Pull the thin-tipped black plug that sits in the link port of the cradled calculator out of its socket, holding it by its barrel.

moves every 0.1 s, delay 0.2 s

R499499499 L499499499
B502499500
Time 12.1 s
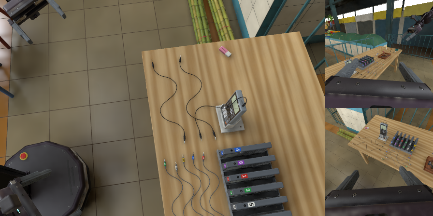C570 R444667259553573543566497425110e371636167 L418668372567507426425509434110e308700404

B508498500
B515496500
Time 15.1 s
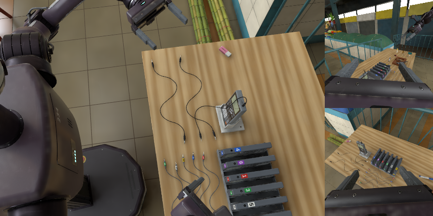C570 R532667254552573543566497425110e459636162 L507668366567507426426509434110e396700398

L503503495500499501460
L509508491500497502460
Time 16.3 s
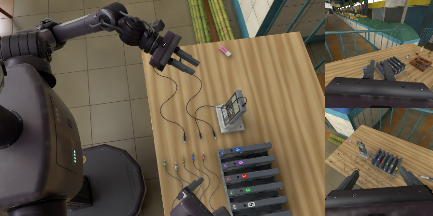C570 R532667254552573543566497425110e459636162 L528689348588526461460498408019e404708392

L518520487501485508500
L518520487501485508500
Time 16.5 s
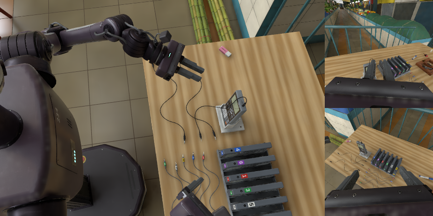C570 R532667254552573543566497425110e459636162 L533694344590532471471497404019e410711389

L519520487501485507500
L520520487501485507500
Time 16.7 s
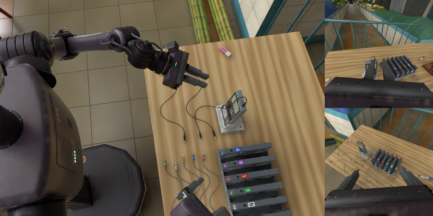C570 R532667254552573543566497425110e459636162 L537698342591538482482496402019e415714385

L521522487501485508500
L522524488501485508500
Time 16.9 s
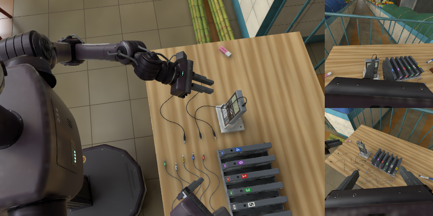C570 R532667254552573543566497425110e459636162 L542703338590543493494496400019e421716382

L524526491501485508500
L525526494501486507500
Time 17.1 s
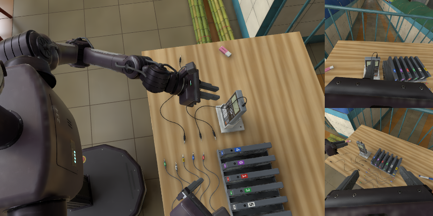C570 R532667253553573544566497425110e459636162 L547708335587549503505497400019e430714382

L523522496501489505500
L519517499501492503500
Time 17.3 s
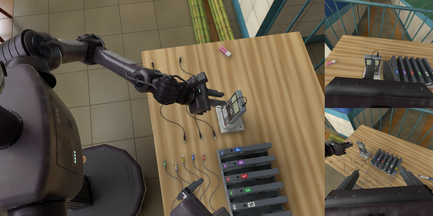C570 R532667254552573543566497425110e459636162 L553714334583554513517498401019e441710383

L513512501500495502500
L508507502500497502500
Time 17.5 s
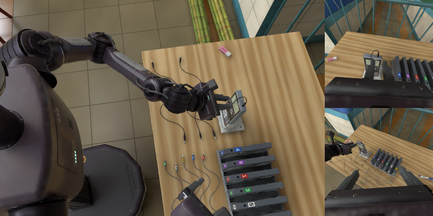C570 R532667253552573544566497425110e459636162 L558719333581556519523500403019e447707381

L503503501
hold
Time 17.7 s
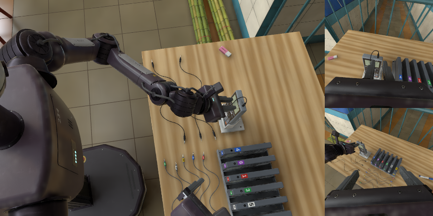C570 R532667253552573544566497425110e459636162 L560721334579557521526500403019e449707380

hold
hold
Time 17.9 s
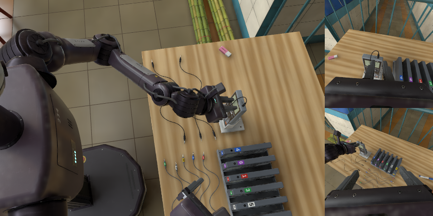C570 R532667254552573544566497425110e459636162 L561721334579557521526501403019e450707380

hold
L498499501
hold
L497499502
hold
L499499501
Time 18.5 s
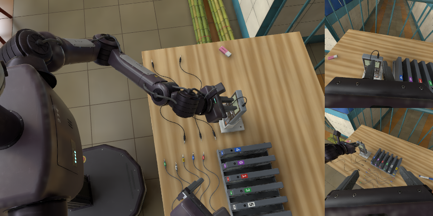C570 R532667254552573544566497425110e459636162 L561721334579557521526500403019e449707380

hold
hold
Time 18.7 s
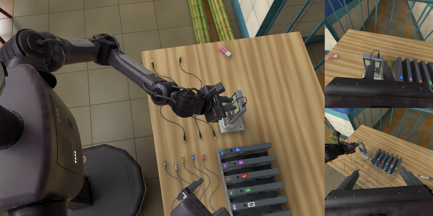C570 R532667254552573544566497425110e459636162 L560721334579557521526500403019e449707380

L503503502
L508507504
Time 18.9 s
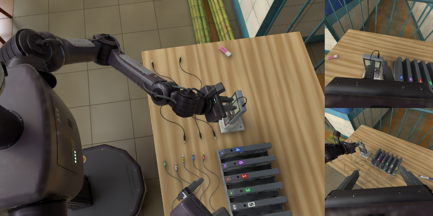C570 R532667254552573544566497425110e459636162 L560721334579557521526500403019e449707380

L514511505
L518513506
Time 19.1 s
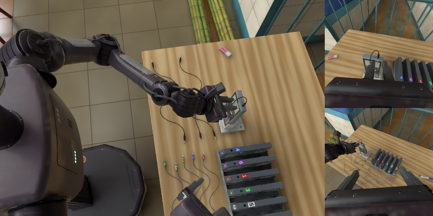C570 R532667254552573544566497425110e459636162 L562722334579557521526501403019e450707379

L517513506500500499500
L515511505e506502491
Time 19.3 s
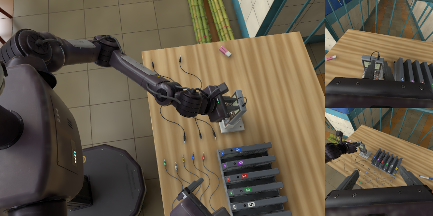C570 R532667254552573544566497425110e459636162 L566725335579557521526501403019e451707377

L512509505
L509507504
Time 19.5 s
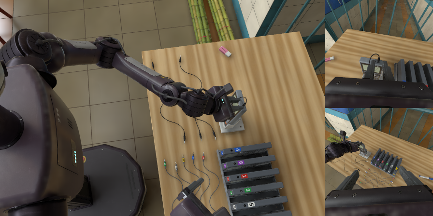C570 R532667254552573544566497425110e459636162 L570728336579557522526501403019e452708376

L506504503
L503503502
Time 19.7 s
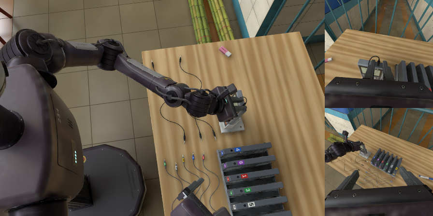C570 R532667254552573544566497425110e459636162 L573730337579557521526500403019e453708374

L501501501
hold
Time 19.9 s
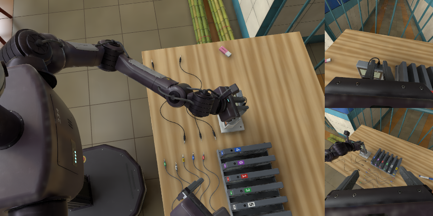C570 R532667254552573544566497425110e459636162 L574731338579557521526500403019e454708374

hold
L499499501500500500481
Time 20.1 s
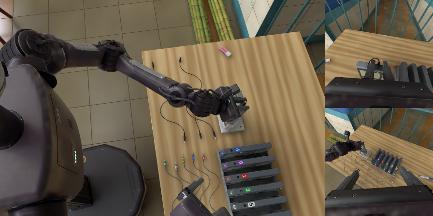C570 R532667254552573544566497425110e459636162 L575731338579557521526500403019e454708374

hold
hold
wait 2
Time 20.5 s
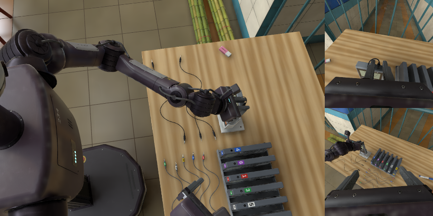C570 R532667254552573544566497425110e459636162 L575731338579557521526500403013e454708374

L498500500
hold
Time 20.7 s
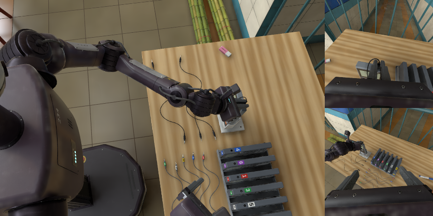C570 R532667254552573544566497425110e459636162 L575731338579557521526500403007e454708374

hold
L498499500
L498498500
L498496500
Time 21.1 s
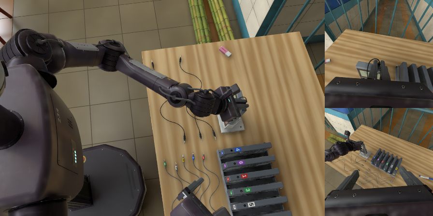C570 R532667254552573544566497425110e459636162 L575731338579557522526501403007e454707374

L499495500
L499494500
L499493500
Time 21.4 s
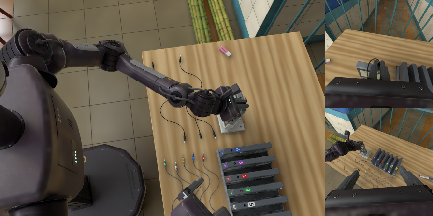C570 R532667254552573544566497425110e459636162 L575731338579557522526501403007e454708374

L499492500
L499491500
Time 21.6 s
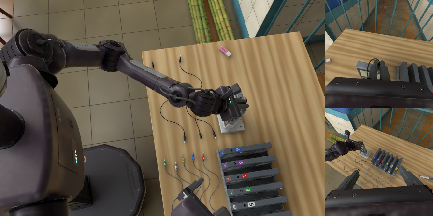C570 R532667254552573544566497425110e459636162 L575731338579558522526501403007e454708374

L499492501
L499494501
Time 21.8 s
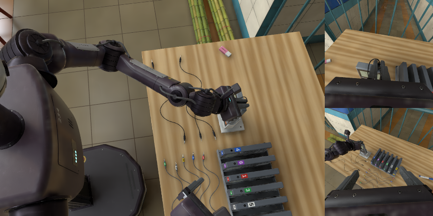C570 R532667254552573544566497425110e459636162 L575729338579557522526501403007e455707374

L499492501
L499491501
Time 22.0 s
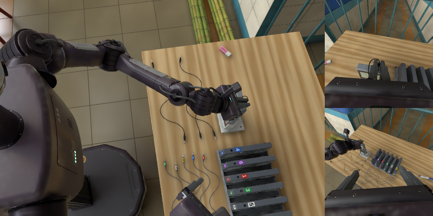C570 R532667253552573544566497425110e459636162 L575727338580557521526500403007e455707374

L499491502
L499492502
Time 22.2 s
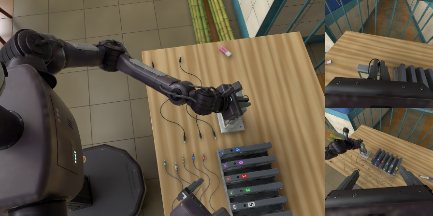C570 R532667253552573544566497425110e459636162 L575726338579557521526500403007e455707374

hold
hold
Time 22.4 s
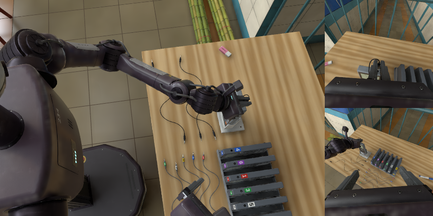C570 R532667254552573544566497425110e459636162 L575724338579557521526500403007e455707374

hold
hold
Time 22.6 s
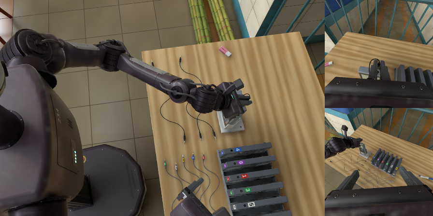C570 R532667254552573544566497425110e459636162 L575723338579557521526500403007e455707374

L498498507
L497497515499499501500
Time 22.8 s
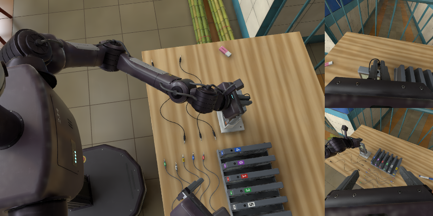C570 R532667254552573544566497425110e459636162 L575723338579557521526500403007e455707374

L496498525499499502500
L495500534499499503500
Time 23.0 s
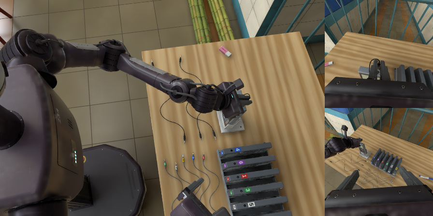C570 R532667253552573544566497425110e459636162 L575723340579557522526500403007e454707374

L494504542498498503500e487509500
L494510546498497504500e487509498
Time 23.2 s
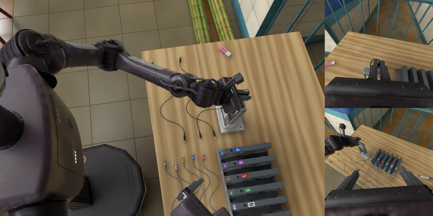C570 R532667253552573544566497425110e459636162 L574723346578559522527500404007e451709375

L494517546499497505500e490506499
L494523543498497506500
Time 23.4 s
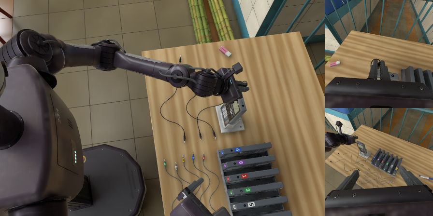C570 R532667254552573544566497425110e459636162 L573724356576561522528499404007e448711375

L494529539498496506500
L495533535498496505500
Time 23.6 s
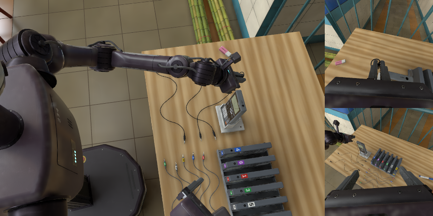C570 R532667254552573544566497425110e459636162 L572729366573565523531500405007e446712375

L495537530498497505500
L495540526498497505500
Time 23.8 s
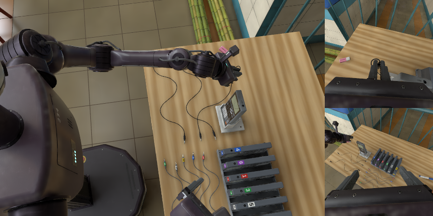C570 R532667254552573544566497425110e459636162 L572736374569568524534500406007e445712375

L495543521498497505500e503500496
L496544517498497505500e505500494
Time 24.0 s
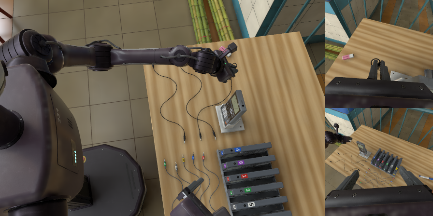C570 R532667254552573544566497425110e459636162 L571745380566571524536499407007e445712376

L496543512499498504500e507499495
L497538509500499502500e507499496
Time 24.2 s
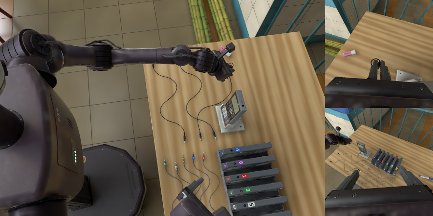C570 R532667254552573544566497425110e459636162 L570755385562575525538499407007e446712374

L498533505500499501500
L498528503
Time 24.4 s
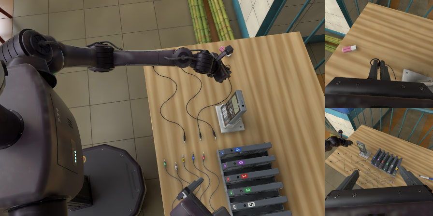C570 R532667254552573544566497425110e459636162 L570764387559576525539500408007e447712374

L498523503
L498519502
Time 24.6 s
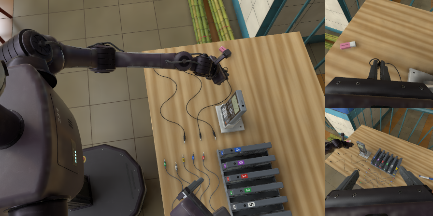C570 R532667254552573544566497425110e459636162 L570771388559577525540500408007e448712373

L499513501
L499508500
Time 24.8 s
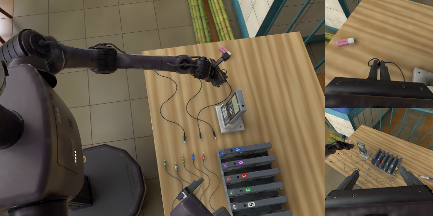C570 R532667254552573544566497425110e459636162 L569777389559577526540500408007e449712372

hold
hold
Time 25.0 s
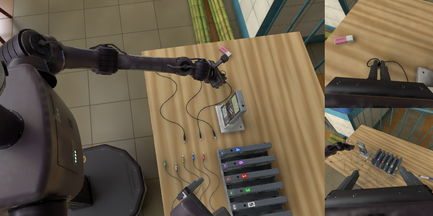C570 R532667254552573544566497425110e459636162 L569779389559577526540500408007e450712371

L498499500
hold
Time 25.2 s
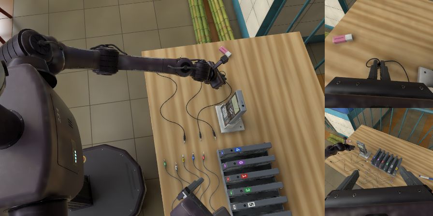C570 R532667254552573544566497425110e459636162 L570780389559577526540500408007e450712371

L499499500500500500524
hold
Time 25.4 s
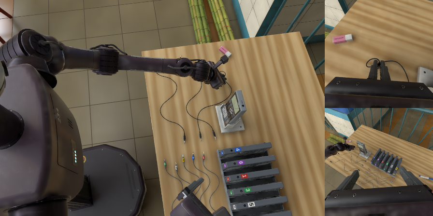C570 R532667254552573544566497425110e459636162 L569780389559577526540500408007e450712371

hold
hold
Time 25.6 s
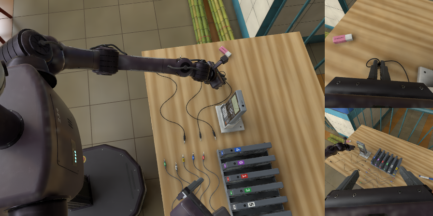C570 R532667254552573544566497425110e459636162 L569780389559577526540500408010e450712371

hold
hold
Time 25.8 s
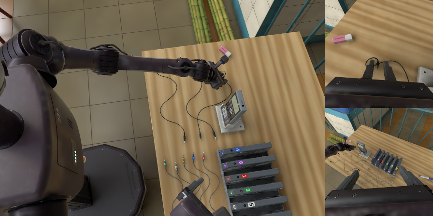C570 R532667254552573544566497425110e459636162 L569780389559577526540500408031e450712371

hold
hold
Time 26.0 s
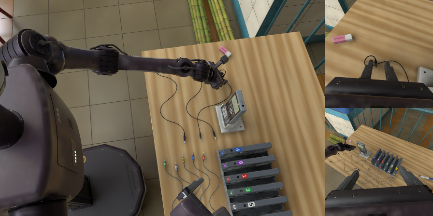C570 R532667254552573544566497425110e459636162 L569780389559577526540500408031e450712371

L495496499500500500539
L491492497
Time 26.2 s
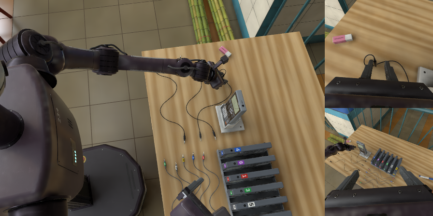C570 R532667254552573544566497425110e459636162 L569780389559577526540500408031e450712371

L487488496500500498500
L484484495501500497500
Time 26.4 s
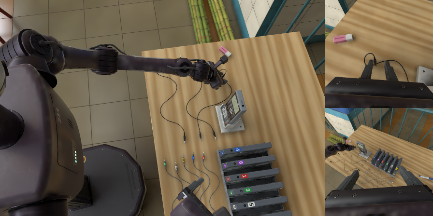C570 R532667254552573544566497425110e459636162 L568778388559577526540500408031e448713372

L480478493502500496500e473508507
L477473491502501494500
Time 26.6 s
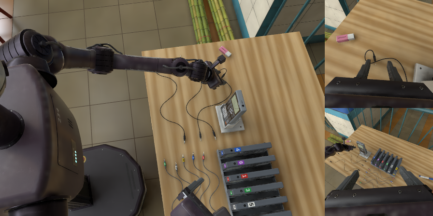C570 R532667254552573544566497425110e459636162 L565775387561575526540500408059e442714374

L476467490503501492500
L476463490504500491500
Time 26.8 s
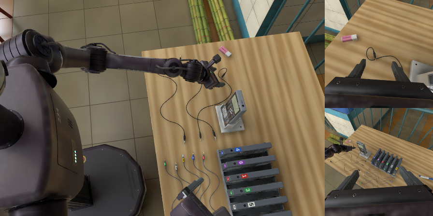C570 R532667254552573544566497425110e459636162 L560769384564572527539500408070e435716377

L479467491503500492500
L483473494502500494500e482497509
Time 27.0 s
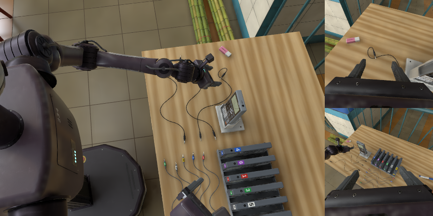C570 R532667254552573544566497425110e459636162 L554761382569567529539500408070e427716381

L489480496502500497500e489498505
L493488497501500498500
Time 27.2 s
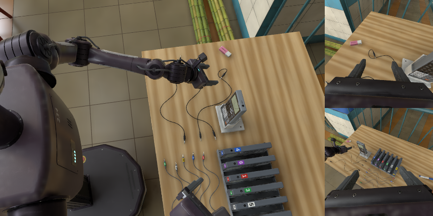C570 R532667254552573544566497425110e459636162 L550755381572563530539499408070e422715383

L496494499
L498498500
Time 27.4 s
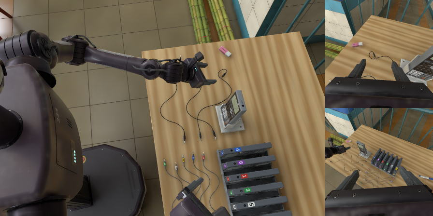C570 R532667254552573544566497425110e459636162 L549752380573562530539500408070e421715384

hold
hold
